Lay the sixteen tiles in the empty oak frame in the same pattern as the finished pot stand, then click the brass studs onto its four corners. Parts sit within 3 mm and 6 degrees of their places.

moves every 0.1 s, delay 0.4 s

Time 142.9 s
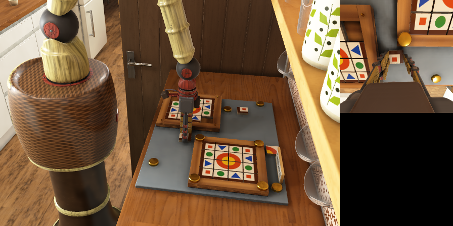C534 R516702515500600500490499401045e477537522

R511478513
R519484522501501500500
R527491530501502500500
R530497535500502500500
R531500536500502500500
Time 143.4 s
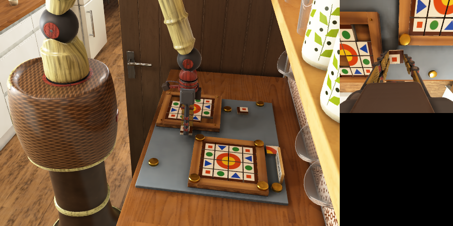C534 R520692519500600499489499401045e472530525

R527502533
R521504526501501499500
R513506516501501499500
R506505507501501499500
R502502502
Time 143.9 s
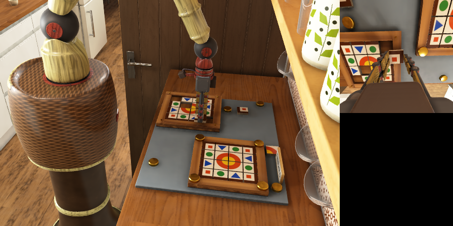C534 R536692537499600499486499401045e479534536

R500500499
R499499499
R499499499
hold
R499499499
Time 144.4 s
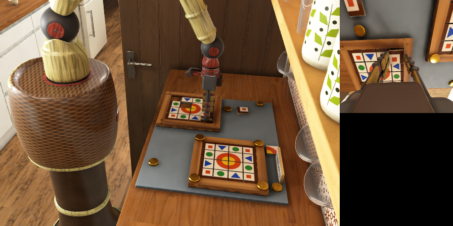C534 R539694540500600500485500401045e482537538

hold
hold
hold
hold
hold
R499498498
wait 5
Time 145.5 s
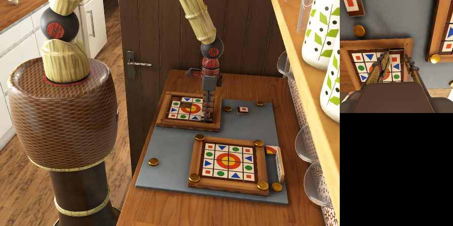C534 R539694540500600500485500401045e482537538

hold
R499501499
R499504498
R499505498500501500500
R500504498
R500504498
R499503498
hold
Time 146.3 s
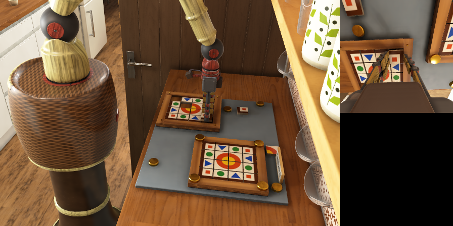C534 R539696540500600500485500401045e483538538

hold
hold
R499499499500500500521
hold
hold
hold
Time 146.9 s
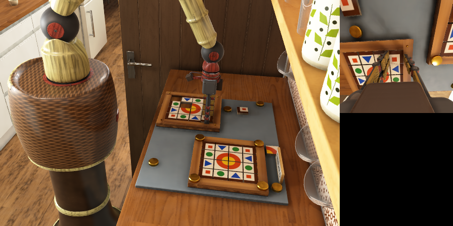C534 R539698539500600500484500401045e484540538

hold
hold
hold
hold
R499496499
R499492499
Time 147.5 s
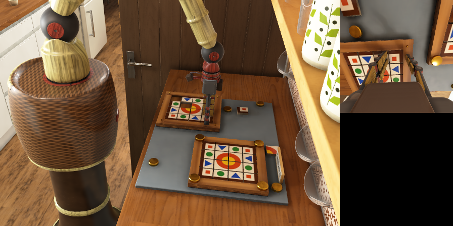C534 R539698539500600500484500401066e484540538

R500488499
R501485498
R506485493500500499500
R514487488500499498500
R523491481500499497500
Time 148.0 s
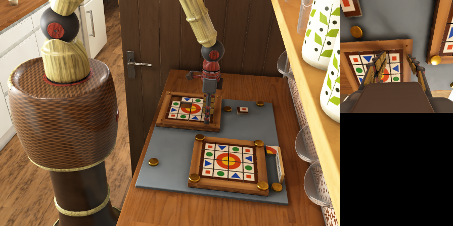C534 R540696539500600500484500401066e483538538

R531496475500500496500
R537498470499500496500
R539499468499499495500
R540498468499499494500
R540498468499499494500
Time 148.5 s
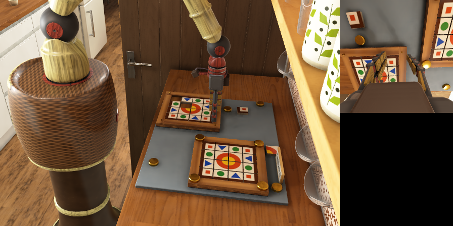C534 R549691532504600500485500401066e484538534

R541497468499499494500
R540498468499499494500
R540500468499500494500
R538503470499500495500
R533505474498499495500
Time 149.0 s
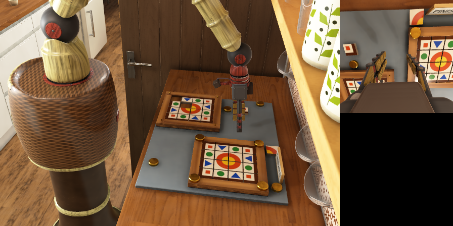C534 R572691515512599499487500401066e491546525

R525507480498499494500
R516507487499500495500
R507506494499500497500
R503504498
R500502500500500500500
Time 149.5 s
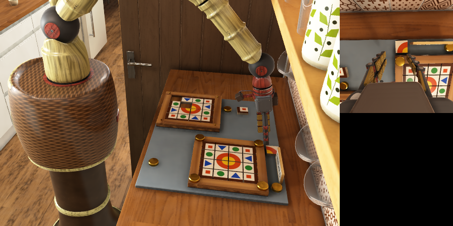C534 R592694499522598497488500401066e498556517

R499500501
hold
R499498501500500500500
hold
hold
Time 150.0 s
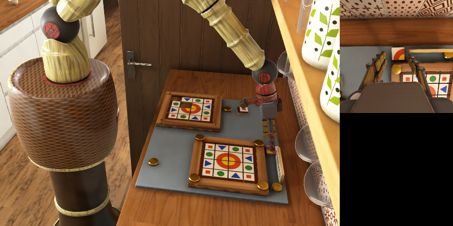C534 R594696498523597497488499401066e500560516

hold
hold
R499498502
hold
hold
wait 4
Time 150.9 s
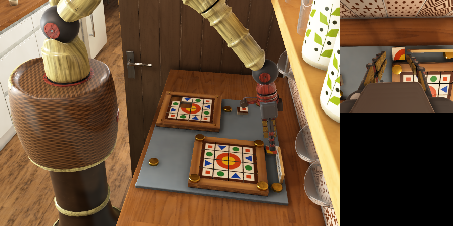C534 R594696498522597497488500401066e500560516

R499501500500500501500
R499506499500500503500
R499510499501500504500
R500511499501500504500
R499508500501500503500
R499504500500500502500
R498501500
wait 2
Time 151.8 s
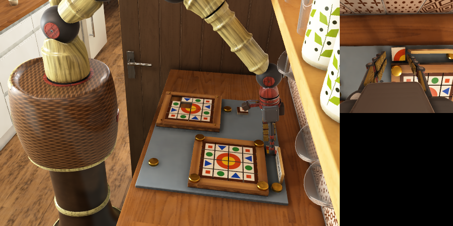C534 R594702498516599498488500401066e503566516

hold
R500498501500500500471
hold
hold
hold
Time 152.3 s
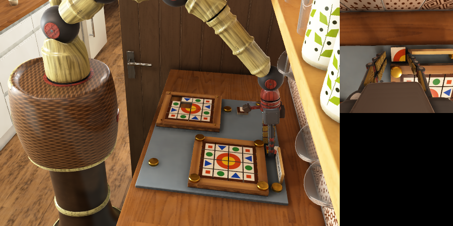C534 R594702498515599498488500401066e503567516

hold
hold
hold
hold
hold
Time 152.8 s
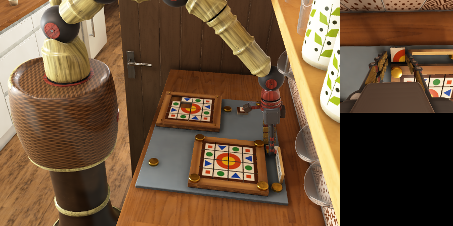C534 R594702498515599498488500401049e503567516

hold
R498497500500500499500
R498493500500500497500
R498488501499500495490
R497482501499500495500
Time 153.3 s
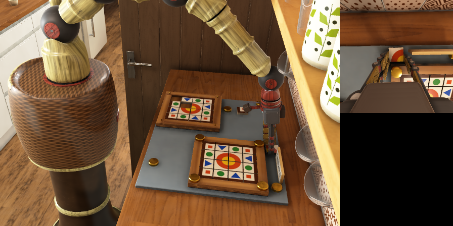C534 R594702498515599498488500401045e503567516

R497478501499500495500
R496476502499499496500
R493479506499497498500
R486487513500492502500
R480493519500488505500
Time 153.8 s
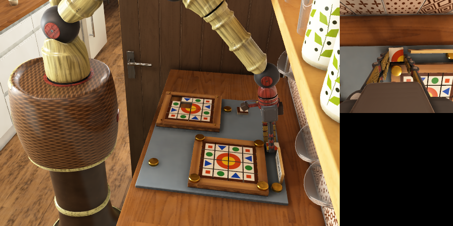C534 R593696498523597497488499401045e499559516

R475496523500485507500
R472497526501484507500
R470498527501483506500
R469498526500483504500
R469498526500483502500
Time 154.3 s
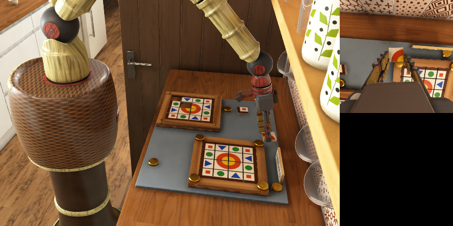C534 R587690504521598499501498400045e495551520

R470498526500483501500
R470499526500483502500
R471498526500483502500
R470498526500483501500
R469498526500483501500
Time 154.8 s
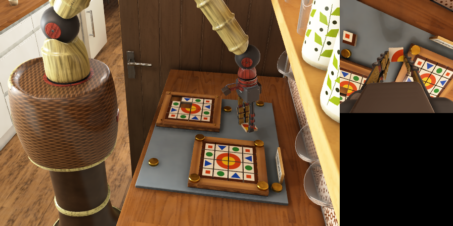C534 R571690518513599504533499405045e490544525

R469498526500483501500
R470498526500483501500
R470499525500483501500
R470499525500483501500
R470498525500483501500
